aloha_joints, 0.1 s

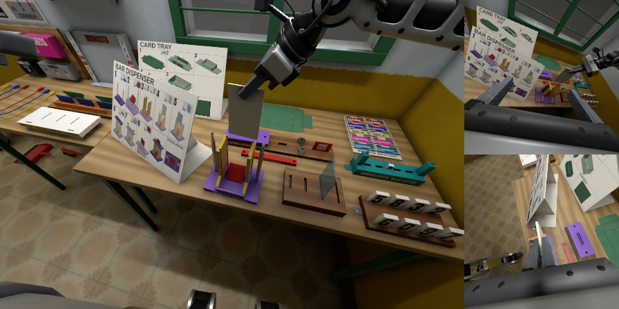R joints 102 29 -93 92 -69 56 -16, 489 26 318, 14 60 -79, 97 -23 0, 3. L joints 17 60 51 137 -79 100 30, 320 315 446, 77 -41 -50, -33 -91 24, 110. Torso joints 435. Base. Camera 118 10 526, 65 8 -75, 12 -99 0
[0.293, 1.039, 0.886, 2.392, -1.385, 1.746, 0.524, 1.00, 1.780, 0.502, -1.615, 1.610, -1.212, 0.978, -0.280, 0.03, 0.435, 0.000, 0.000, 0.000]

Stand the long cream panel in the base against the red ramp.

[0.293, 1.039, 0.887, 2.392, -1.384, 1.746, 0.524, 1.00, 1.755, 0.472, -1.610, 1.577, -1.205, 0.980, -0.330, 0.00, 0.435, 0.000, 0.000, 0.000]
